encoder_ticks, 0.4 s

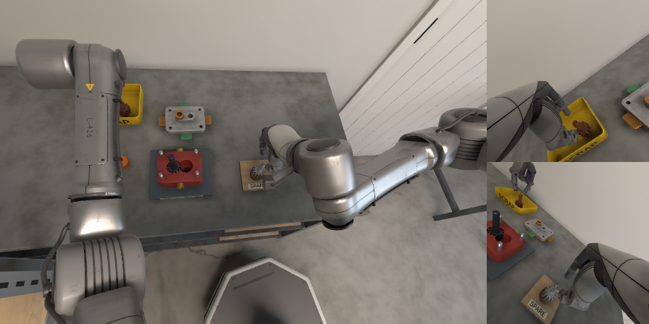R joints 49 28 -81 120 14 -100 100, 515 -1 981, 0 0 -100, 100 -7 0, 13, tips 15 30 133, 17 71 135, 7 47 80, -11 44 71. L joints 40 22 -9 66 28 -66 -2, 800 313 965, 0 -1 -100, -97 22 0, 19, tips 15 -26 134, 17 -75 135, 7 -47 74, -11 -45 65. Torso joints 885. Base. Camera 329 208 1506, 33 -26 -91, -33 -93 15
2609,2364,1124,3415,2211,914,3189,13,15,30,133,17,71,135,7,47,80,-11,44,71,2506,2293,1943,2805,2370,1300,2030,19,15,-26,134,17,-75,135,7,-47,74,-11,-45,65,885,0,0,2048

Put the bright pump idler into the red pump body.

2610,2364,1125,3415,2212,914,3188,16,15,28,134,16,74,136,7,48,81,-11,44,72,2405,2340,2018,3058,2441,1137,2026,21,14,-25,134,17,-77,135,7,-48,79,-11,-43,71,885,0,0,2048
